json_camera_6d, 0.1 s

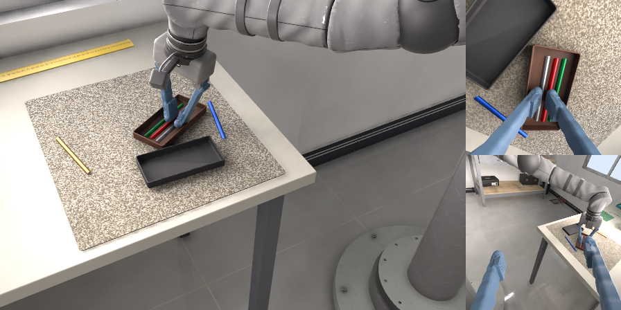R 233 -454 960, -23 91 -36, -92 -32 -22, 124. L -105 -73 931, -18 65 74, -84 -50 24, 6. Camera 612, 3 -72 -69
{"right": {"position": [0.233, -0.454, 0.960], "rotation": [0.310, -0.280, -0.909, -0.923, -0.316, -0.218], "gripper": 0.124}, "left": {"position": [-0.105, -0.073, 0.931], "rotation": [-0.521, 0.579, -0.628, -0.836, -0.496, 0.235], "gripper": 0.006}}

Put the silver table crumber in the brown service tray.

{"right": {"position": [0.233, -0.454, 0.960], "rotation": [0.310, -0.280, -0.909, -0.923, -0.316, -0.218], "gripper": 0.124}, "left": {"position": [-0.105, -0.073, 0.931], "rotation": [-0.521, 0.579, -0.628, -0.835, -0.497, 0.235], "gripper": 0.008}}
